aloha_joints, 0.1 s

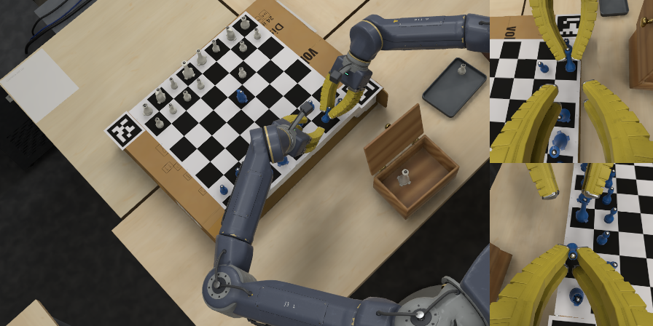R joints 77 19 -97 63 -70 69 -92, 669 17 909, -18 67 -72, 98 19 -7, 6. L joints 61 39 -68 97 -115 68 -43, 645 99 947, 20 -61 -77, -95 -30 -1, 33. Camera -48 486 2653, 38 -11 -92, -54 -83 -13
[1.071, 0.688, -1.190, 1.690, -2.011, 1.180, -0.742, 0.30, 1.343, 0.337, -1.685, 1.100, -1.223, 1.199, -1.607, 0.05]

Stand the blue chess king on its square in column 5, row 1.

[1.091, 0.772, -1.167, 1.749, -1.957, 1.218, -0.776, 0.29, 1.353, 0.333, -1.697, 1.112, -1.238, 1.186, -1.581, 0.00]
